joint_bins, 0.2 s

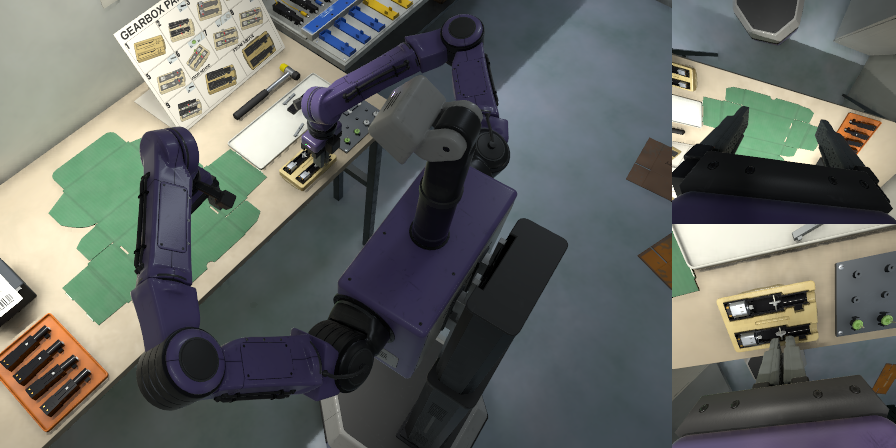R joints 107 58 65 121 -65 -89 -87, 439 -212 50, 5 0 -100, -10 -99 0, 8. L joints 152 43 54 106 96 111 -167, 427 189 309, 0 0 -100, 0 100 0, 94. Torso joints 684. Base. Camera -108 499 1260, 29 -41 -86, -82 -57 0

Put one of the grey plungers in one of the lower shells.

122 124 132 95 138 125 86 32 128 128 128 128 128 128 128 255 128 128 128 128
